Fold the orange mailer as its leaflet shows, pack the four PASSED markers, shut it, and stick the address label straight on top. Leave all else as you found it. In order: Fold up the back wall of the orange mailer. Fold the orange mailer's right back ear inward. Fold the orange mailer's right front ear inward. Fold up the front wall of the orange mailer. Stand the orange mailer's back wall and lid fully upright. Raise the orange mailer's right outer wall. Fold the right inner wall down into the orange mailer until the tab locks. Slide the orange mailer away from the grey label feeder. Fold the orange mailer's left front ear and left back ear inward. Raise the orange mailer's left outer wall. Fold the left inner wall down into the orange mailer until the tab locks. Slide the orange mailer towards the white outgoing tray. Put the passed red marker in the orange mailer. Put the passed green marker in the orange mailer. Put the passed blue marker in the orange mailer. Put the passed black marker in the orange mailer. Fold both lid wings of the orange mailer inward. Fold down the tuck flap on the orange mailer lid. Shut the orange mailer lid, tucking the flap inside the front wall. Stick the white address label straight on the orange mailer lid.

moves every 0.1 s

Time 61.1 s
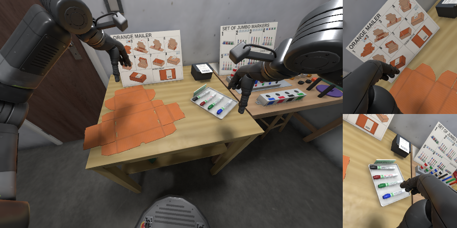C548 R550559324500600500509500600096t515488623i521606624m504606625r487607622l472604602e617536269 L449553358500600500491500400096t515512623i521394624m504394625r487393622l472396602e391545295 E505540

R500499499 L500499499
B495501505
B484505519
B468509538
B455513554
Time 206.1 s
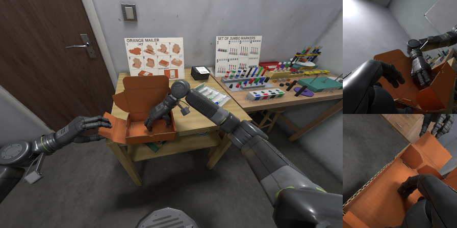C545 R486609339500600501405500470068t518504625i522590625m506586624r490541564l479539559e570584310 L437589319568558545451581468046t514485624i524424625m506424626r490460566l479460559e375595219 E488536

L548473509501509498500t501497500e504500536
L550485509502508496500e512509533
L540494508502507495500e515513526
L500500507499506501500t501497500e503499512
L455503506496504508500e487482500
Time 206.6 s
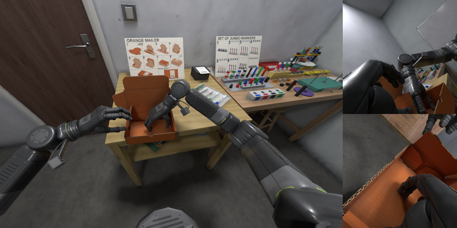C545 R486610339500600501405500470068t518504625i522590625m506586624r490541564l479539559e569583310 L455581321575556536450583476044t515483625i524424625m506424626r490460566l479460559e379597233 E488536

L428510503495502512500t501497500e481475490
L425517499495501511500e484479487
L426522496495501509500t500500499e488482486
L431524495496501508500t499502500e491486490
L454516496
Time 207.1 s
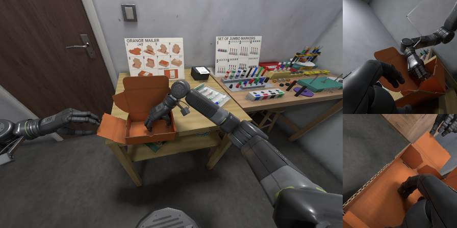C544 R486610339500600501405500470068t518504625i522590625m506586624r490541564l479539559e570584310 L420590320565570529436571471042t515481624i524424625m506424626r490460566l479460559e371587227 E488536

L481508499499500503500
hold
hold
hold
L518515505499502502500
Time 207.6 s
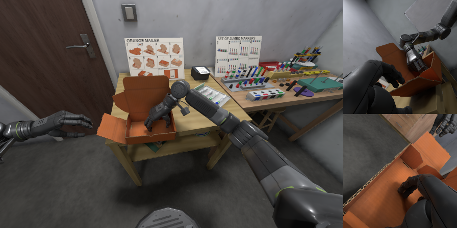C544 R486610339500600501405500470068t518504625i522590625m506586624r490541564l479539559e570584310 L415592320563572529434570471044t515483625i524424625m506424626r490460566l479460559e371586227 E488536

L535526508498504503500
L542515509498507503500
L535492509499509502500i500499500
L533480509500511501500
L533483510500511502500e508497531
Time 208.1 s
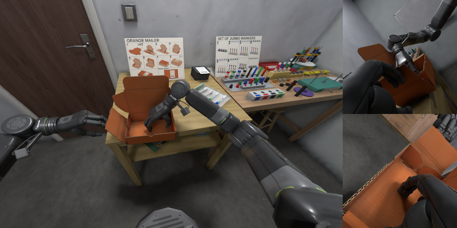C544 R486610339500600501405500470068t518504625i522590625m506586624r490541564l479539559e570584310 L431594323564575520429567478044t515483625i524424625m506424626r490460566l479460559e376590237 E488536

L533487510499510502500e509496530
L532492509499508503500
L531498508499506504500
L530503507499504505500m501499500
L526507507499503505500
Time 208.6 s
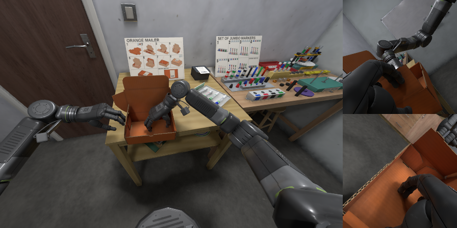C545 R486609339500600501405500470068t518504625i522590625m506586624r490541564l479539559e570583310 L447591326561579510423562487044t515483625i524425625m506424625r490460566l479460559e381589250 E488536

L522510506499502505500
L519513506499501506500i500498501m500499500
L516514505499500506500i500498501
L510510504m499498501
Lm499498501
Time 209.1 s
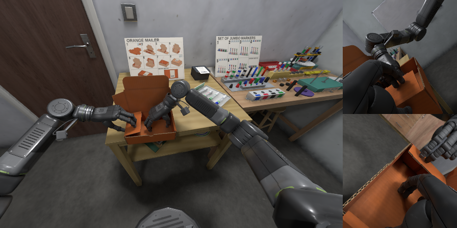C545 R486609339500600501405500470068t518504625i522590625m506586624r490541564l479539559e569583310 L455596328554583508417555488044t515483625i524423626m506424625r490460566l479460559e384589255 E488536

hold
hold
L503507502498500510500i500506500m500504501
L505512502497500520500m500505500
L506514502496500524500i500507500
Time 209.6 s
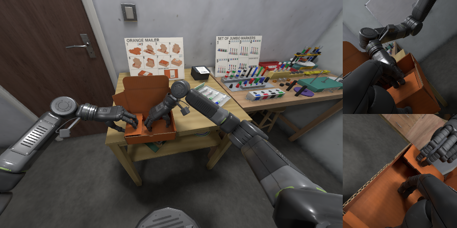C545 R486609339500600501405500470068t518504625i522590625m506586624r490541564l479539559e570583310 L455598328544590507411544487042t515484625i524427626m506426626r490460566l479460559e384586257 E488536

L504515502496500524500t500498499i500502499m500501499e501479517
L503513502496500523500t501491499i499503499m500502499r500500499e503479518
L502511502497500523500i499504499m500503499r500500498l500500499
L501508501497500521500
L501506501497500518500i500504500m500502500l500500499
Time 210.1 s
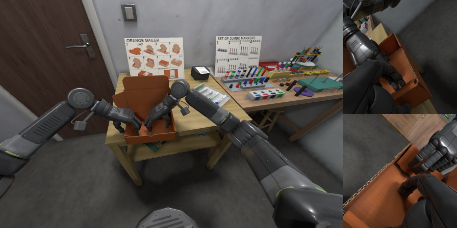C545 R486610339500600501405500470068t518504625i522590625m506586624r490541564l479539559e569583310 L455604328506600501401506485032t515478624i523432625m506430624r490460564l479460558e386577266 E488536

L500505501498500514500t500495499i500504499m500502500r500500499l500500499
L499504501499500510500m500502500
L499503501499500508500t499495500i500504500m500503500
L499503501499500507500t499495500r500499499
L499503501499500506500t500495500i500505500m500503500l500500499
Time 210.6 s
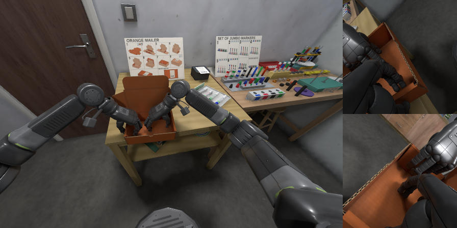C545 R486609339500600501405500470068t518504625i522590625m506586624r490541564l479539559e569583310 L454605328489599499402489485025t515474624i524435625m506433624r490460563l478460557e389573271 E488536

L499503500499500505500t500492498i499506499m500504499
L498502500t500491498i499508498m500505499r500500499
Lt501490498m500505499l501500499
L497502501t501489497i499508498m500505499
L497502500t501488497m500506498r500500499
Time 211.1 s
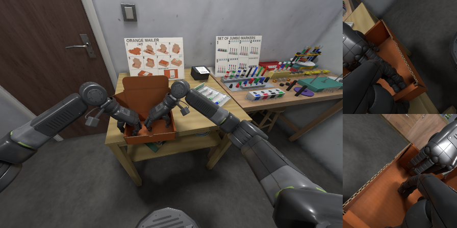C545 R485610339500600501405500470068t518505625i522590625m506586624r490541564l479539559e569583310 L454606328484599498402484485020t515472624i523437625m506436624r490459562l479460556e389572272 E488536

L497502500499500501500t501487496
Lt501487496i499509497m500507497
Lt501486496l500499499
Lt502485496i499510498m500507498r500499499
L499501501t502484495i499509498
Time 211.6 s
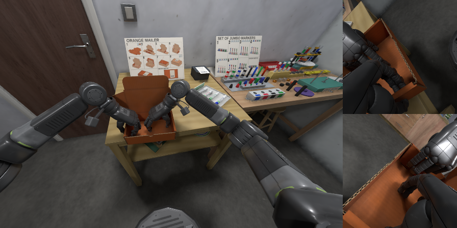C545 R486609339500600501405500470068t518505625i522590625m506586624r490541564l479539559e569583310 L453606327483598497403483485014t515468623i523440624m506439623r490459561l479460555e389572272 E488536

Lt502483494i499510497m500507498
L500500501t502481494i498510497m500507498r499500499l500500499
L501500501t502480493i498510497
Lt502478492i498510497m499506498
L501500502t503477491i499511496m499507497
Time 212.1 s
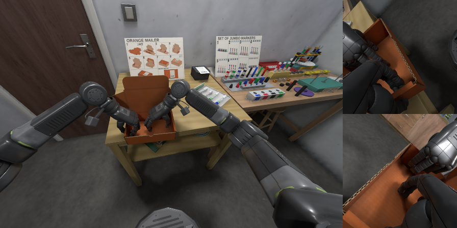C545 R486609339500600501405500470068t518504625i522590625m506586624r490541564l479539559e569583310 L453606327482598497403482486008t514467623i523444624m506444623r490458560l478459554e389572272 E488536

Lt503475491m499507497r500500499
Lt503474489i498511496m500507497
Lt503473489m500506498l500500499
L502500501t503472488i498511496
Lt503471487m499507497r500500499
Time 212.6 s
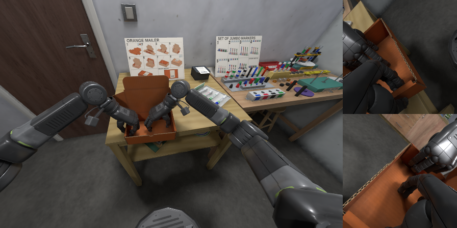C545 R486610339500600501405500470068t518504625i522590625m506586624r490541564l479539559e570583310 L453606328482598497403482485004t515465623i523446624m506446623r490458559l478459553e389572272 E488536

Li498512495m499508496
L502501501500500498500t503470486l501499499
L500500501501500493500t503472487r500499499
L498501500502500490500t503476490i497509496m500505498r500499498l500499499
L497503500502500490500t502479492i497508497m500504499l500500499
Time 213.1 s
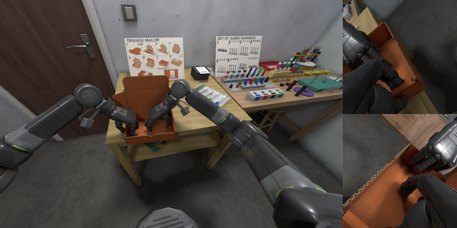C545 R486610339500600501405500470068t518504625i522590625m506586624r490541564l479539559e569583310 L453606327491600499402491485004t515465623i523446625m506446623r490457557l478458552e388573269 E488536

L498506500501501493500t502481493i498507497m500503499l500500499
L498510500500500497500t502483494
L498514500499500500500t501484494i499507497m500503498
L497516500t501485495
L497517500498500501500t502485495i499506498m500503498
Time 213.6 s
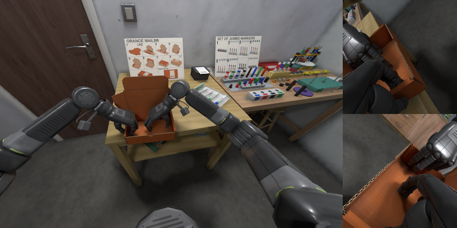C544 R485610339500600501405501470068t518505625i522590625m506587624r490541564l479539559e569584310 L452606328494600501401495486005t515466623i523446624m506446623r490456555l478458551e386575268 E488536

hold
L496516500i499505498
hold
Lt502485495
hold
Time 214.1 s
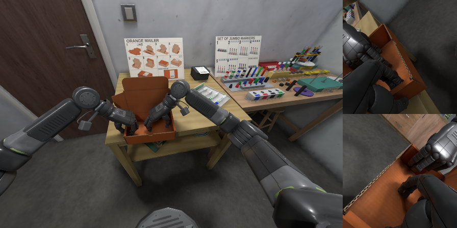C544 R485610339500600501405501470068t518505625i522591625m506587624r490541564l479539559e569584310 L452607328493600502401494486005t515466623i523446624m506446622r490456555l478458551e386575268 E488536

R504517499499505498500 L496511500
R507511499498515499500 L497506500497499498500
R507504499498517500500 L498502500498499497500
R505497500499510501500 L499499500
R502494500t503498500r500500501 L499498500
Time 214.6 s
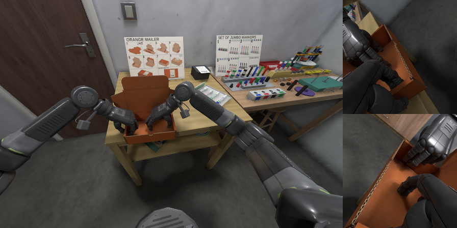C545 R488608338499600500401499487070t514505625i523590625m506590625r490541564l479539559e574584307 L452606327495600501401495486005t515466623i524446625m506446623r490456556l478458551e386575266 E488536

hold
Rt501499500r500500502l500500501
Rm500501500
Rt500499500
R501500499
Lt501487496
L500500498
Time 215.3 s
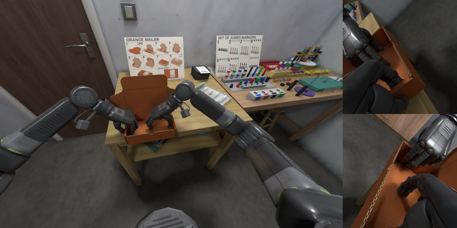C545 R488607337499600500401499487071t515504625i523590625m506591625r490541566l479539560e575584307 L453606327496600500401496486005t516465623i524445625m506445623r490457556l478458551e386575266 E488536

L501500497
Lt501485495i498508497m500505498
hold
hold
R499468503500497501500t500504500i500494500m500495500 L500500499500500499500
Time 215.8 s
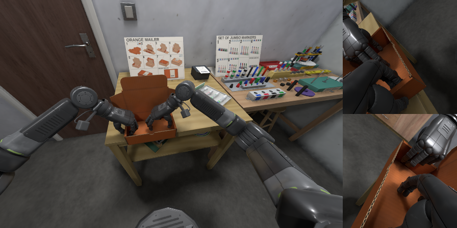C545 R488607337499600500401499487071t515504625i523590625m506590625r490541566l479539560e575584307 L453606326496600500401496486005t516465623i523445625m506446623r490457556l478458551e386575266 E488536

R501440506500494501500 L500500499500499498500
R515446502500494501500t500504500i500495500m500495500
R534480495499496501500t500503500i500495500m500495500 L499499499500499498500
R546499492499497502500t500504500i500495500m500495500 L500499499500499498500
R545502493500497503500i500495500m500495500
